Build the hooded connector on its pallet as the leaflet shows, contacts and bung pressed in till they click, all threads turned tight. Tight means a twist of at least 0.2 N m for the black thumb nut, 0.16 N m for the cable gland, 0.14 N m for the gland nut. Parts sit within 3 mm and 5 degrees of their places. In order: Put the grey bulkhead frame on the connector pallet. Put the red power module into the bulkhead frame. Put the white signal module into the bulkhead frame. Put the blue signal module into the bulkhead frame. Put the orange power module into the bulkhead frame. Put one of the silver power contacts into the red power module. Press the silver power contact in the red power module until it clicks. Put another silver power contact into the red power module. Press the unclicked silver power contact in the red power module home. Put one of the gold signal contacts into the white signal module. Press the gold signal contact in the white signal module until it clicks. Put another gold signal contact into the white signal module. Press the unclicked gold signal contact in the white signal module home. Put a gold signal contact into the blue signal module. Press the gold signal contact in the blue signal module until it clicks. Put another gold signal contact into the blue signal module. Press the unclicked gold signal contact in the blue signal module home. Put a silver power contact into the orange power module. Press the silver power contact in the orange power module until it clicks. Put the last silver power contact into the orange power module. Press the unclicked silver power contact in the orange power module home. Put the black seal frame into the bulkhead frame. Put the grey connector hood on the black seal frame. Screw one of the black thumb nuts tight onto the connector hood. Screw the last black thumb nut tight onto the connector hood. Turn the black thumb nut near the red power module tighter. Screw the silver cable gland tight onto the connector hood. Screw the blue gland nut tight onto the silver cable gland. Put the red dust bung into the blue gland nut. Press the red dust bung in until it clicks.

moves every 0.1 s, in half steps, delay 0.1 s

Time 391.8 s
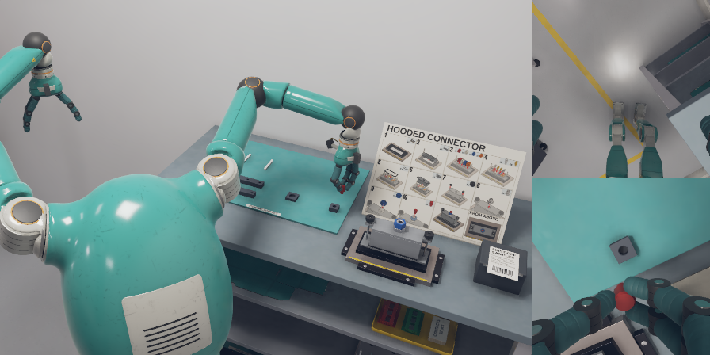C533 R572729589500600500574500567006t500488644i512510646m488511646e500665610 L352691607500600500590500544126t500575645i512426647m488426647e329658540

R542420442
R548430434e561476465
R554450425e570480458
R560470417500498500500
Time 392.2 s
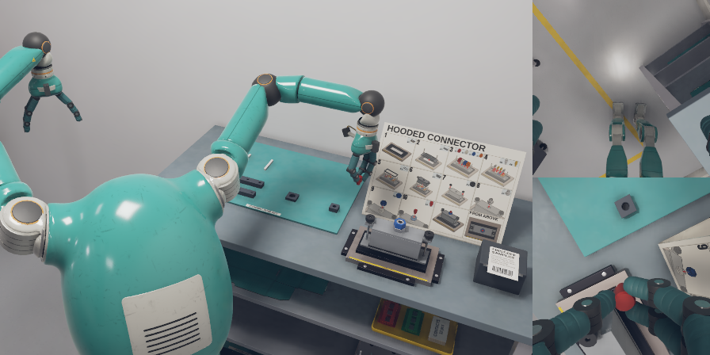C533 R582712576500600500574500567006t500488644i512510646m488511646e511660603 L352691607500600500590500544126t500575645i512426647m488426647e329658540

R563492414
R563508414
R559518419
R554522425500498500500
